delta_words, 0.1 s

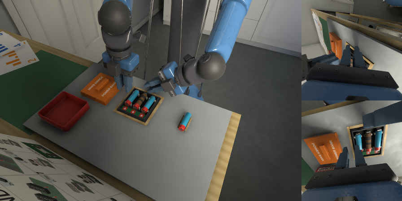R -86 431 447, -1 100 1, 88 1 -47, 21. L -4 464 476, -74 61 28, 51 78 -36, 13. Base. Camera 501, 0 75 66, 100 0 0

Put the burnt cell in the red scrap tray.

R right 35 down 2 near 18 tipaway 0 L left 4 down 3 near 6 tipnear 1 ccw 1 open 1 B500500500
